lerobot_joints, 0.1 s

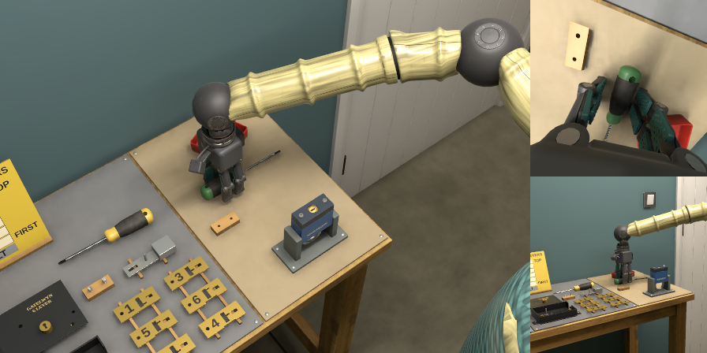R joints 98 -8 73 73 -77 -76 -32, 704 336 28, 0 -1 -100, 94 35 0, 51. Torso joints 611. Camera -180 530 1262, 57 -18 -80, -31 -95 0
{"j1.pos": 98.2, "j2.pos": -8.4, "j3.pos": 72.9, "j4.pos": 73.1, "j5.pos": -76.8, "j6.pos": -75.6, "j7.pos": -31.9, "grip.pos": 46, "t1.pos": 610.8}

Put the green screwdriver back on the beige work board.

{"j1.pos": 98.2, "j2.pos": -8.3, "j3.pos": 72.9, "j4.pos": 73.1, "j5.pos": -76.8, "j6.pos": -75.6, "j7.pos": -31.9, "grip.pos": 46, "t1.pos": 610.8}
